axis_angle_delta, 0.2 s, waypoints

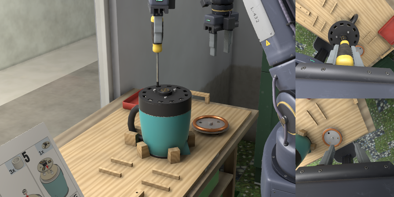R 426 -290 254, 0 0 -100, -43 -90 0, 50. L 506 -2 357, 1 1 -100, 53 -85 0, 29. Base. Camera -36 1041 652, 45 -81 -38, -88 -48 -2

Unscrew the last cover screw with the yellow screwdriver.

right position: 0.0 0.0 0.0
left position: -0.7 0.6 0.0; rotation: 0.00 0.00 -1.00 26.9; gripper: 0.0
base: 0.0 0.0 0.0
